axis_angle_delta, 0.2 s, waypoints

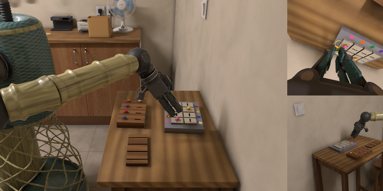R 824 -51 103, 54 19 -82, -39 92 -5, 14. Camera 1008 -863 571, -31 84 -45, 94 35 0

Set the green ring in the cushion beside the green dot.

position: -0.4 2.5 0.1; rotation: 0.42 -0.90 -0.10 9.6; gripper: 0.9
